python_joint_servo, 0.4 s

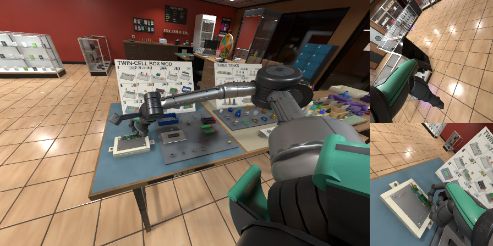R joints 121 58 -120 118 56 -59 75, 534 -194 36, 5 0 -100, 100 -4 5, 0, tips 10 38 106, 26 54 107, 7 44 72, -9 41 65, -21 40 58. L joints 109 68 -61 106 69 -112 58, 477 359 298, 0 0 -100, -85 -53 0, 96, tips 15 12 123, 21 -106 124, 4 -106 125, -13 -107 122, -28 -104 102. Torso joints 233. Base. Head -40 30. Camera 130 -59 400, 59 -56 -59, -64 -76 9
right.servo_j([2.104, 1.009, -2.093, 2.063, 0.973, -1.023, 1.316])
right.gripper.move(0.000)
right.move_thumb(0.010, 0.038, 0.106)
right.move_index(0.026, 0.054, 0.107)
right.move_middle(0.007, 0.044, 0.072)
right.move_ring(-0.009, 0.041, 0.065)
right.move_little(-0.021, 0.040, 0.058)
left.servo_j([1.906, 1.182, -1.059, 1.852, 1.199, -1.947, 1.009])
left.gripper.move(0.096)
left.move_thumb(0.015, 0.012, 0.123)
left.move_index(0.021, -0.106, 0.124)
left.move_middle(0.004, -0.106, 0.125)
left.move_ring(-0.013, -0.107, 0.122)
left.move_little(-0.028, -0.104, 0.102)
torso.move(0.233)
base.move(0.000, 0.000, 0.000)
head.move(-0.704, 0.522)

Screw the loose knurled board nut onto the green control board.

right.servo_j([2.104, 1.008, -2.093, 2.062, 0.974, -1.022, 1.315])
right.move_thumb(0.015, 0.041, 0.104)
right.move_index(0.022, 0.050, 0.105)
right.move_ring(-0.009, 0.041, 0.064)
left.servo_j([1.905, 1.182, -1.059, 1.851, 1.199, -1.946, 1.009])
